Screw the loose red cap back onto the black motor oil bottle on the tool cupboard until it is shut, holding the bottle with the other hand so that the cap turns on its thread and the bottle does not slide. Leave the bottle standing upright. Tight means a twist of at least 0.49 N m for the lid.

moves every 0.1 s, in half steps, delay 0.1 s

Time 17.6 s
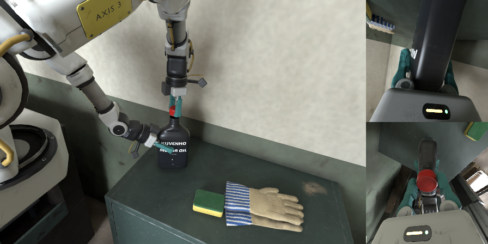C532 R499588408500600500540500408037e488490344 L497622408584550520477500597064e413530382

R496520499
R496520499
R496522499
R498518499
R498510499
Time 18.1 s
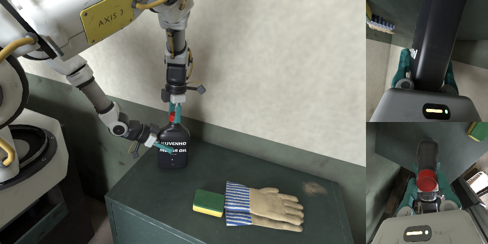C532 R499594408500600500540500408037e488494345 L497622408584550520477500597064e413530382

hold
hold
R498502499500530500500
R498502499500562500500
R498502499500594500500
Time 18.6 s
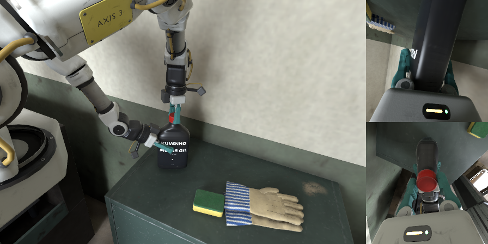C532 R499595408500600500529500404037e488494346 L497622408584550520477500597064e413531382

R498502499500612500500
R498502499500624500500
R498502499500626500500
R498502499500624500500
R498502499500624500500
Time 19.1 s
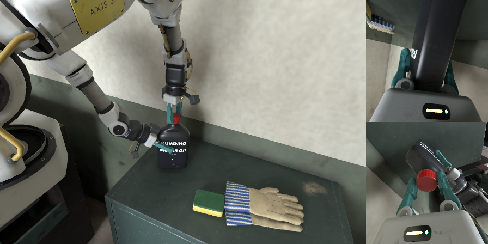C532 R499595408500600500433500426037e482492350 L497622408584550520477500597064e413530382

R498502499500624500500
R498502499500624500500
R498500499500624500500
R498500499500624500500
R498500499500626500500
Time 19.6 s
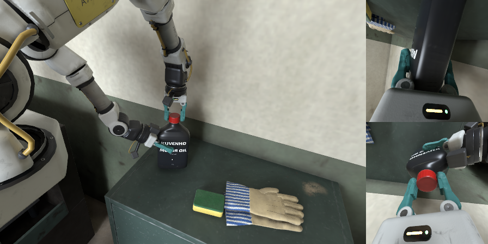C532 R499595408500600500400500508037e476490353 L497622408584550520477500597064e413530382

R499500497500626500500
R499500497500624500500
R497500497500624500500
R496500499500624500500
R496500499500624500500
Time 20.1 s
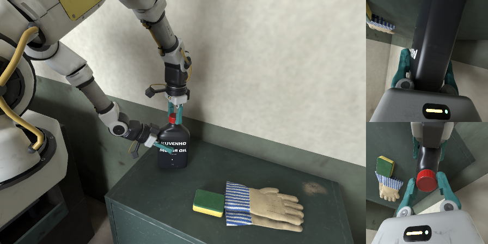C532 R499595408500600500466500594037e468490357 L497622408584550520477500597064e413530382

R496498499500624500500
R496498499500624500500
R496498499500622500500
R496498499500620500500
R496498499501614498500
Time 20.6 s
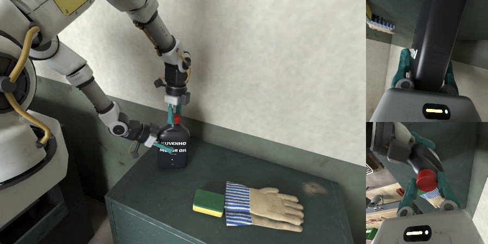C532 R499595408500600500562500578037e461492361 L497622408584550520477500597063e413530382

R498498499501604498500
R498498499500590500500 L499498497
R498498499500574500500
R498498499501560498500
R498498499501548498500
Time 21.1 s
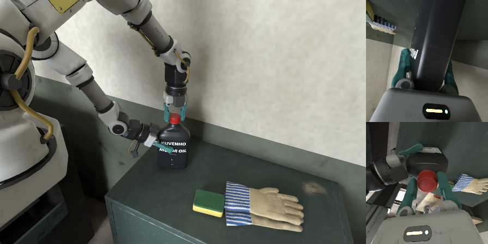C532 R499595408500600500597500523039e457494363 L497622408585550518479500598063e413530383

R499496497500530500500
R499496497500516500500
hold
hold
R496498499500502500534 L498498499500496500510
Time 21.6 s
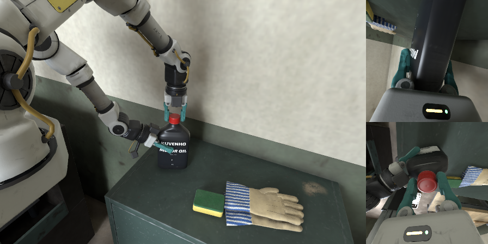C532 R499595408500600500599500510038e456494363 L497622408585550518479500598063e413530383

hold
hold
hold
hold
hold
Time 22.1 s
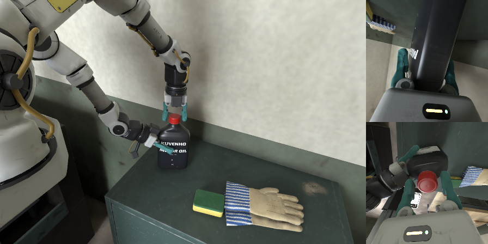C532 R499595408500600500600500510072e456494363 L497622408584550519478500598072e413530382

hold
hold
R499494497 L494496500
R499474497 L477488497
R497450497 L454480497
R496426499 L432472492
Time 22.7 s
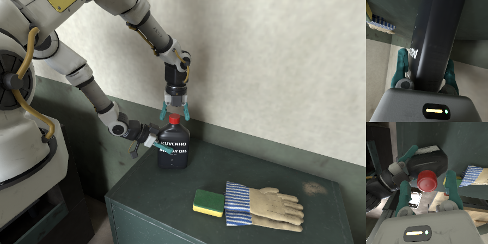C532 R499594408500600500600500510072e456493362 L496622408584550520477500597072e413529383

R496414499 L415466492
R496420499 L404464492
R496438499 L404466492
R499464497 L415474492
L433482495
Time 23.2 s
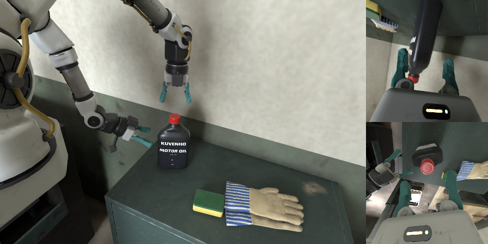C532 R499576407500600500600500510072e453483357 L474614406584550520477500597072e406512389

L458490496
hold
hold
hold
hold
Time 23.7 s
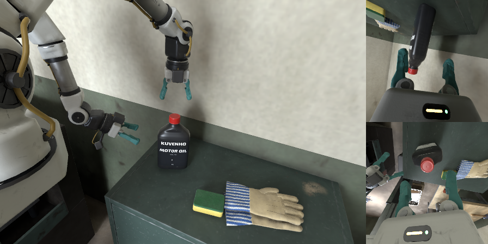C532 R499575407500600500600500510072e453483357 L467612406584550520477500597072e404510390

hold
hold
L497498497
R498498499
L497496497
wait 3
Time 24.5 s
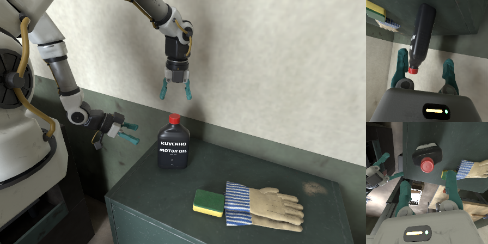C532 R499575408500600500600500510072e453483357 L467612406584550520477500597072e404510390

hold
hold
hold
hold
hold
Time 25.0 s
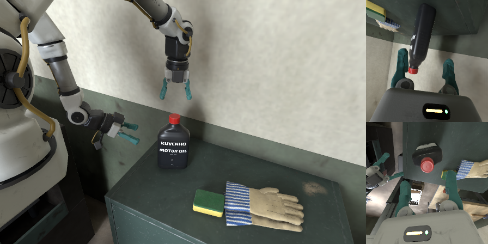C532 R499575408500600500600500510072e453483357 L467612406584550520477500597072e404510390

hold
hold
hold
hold
hold
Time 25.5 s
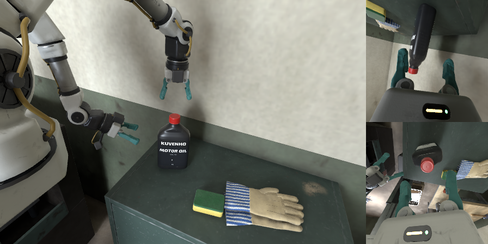C532 R499575408500600500600500510072e453483357 L467612406584550520477500597072e404510390

done
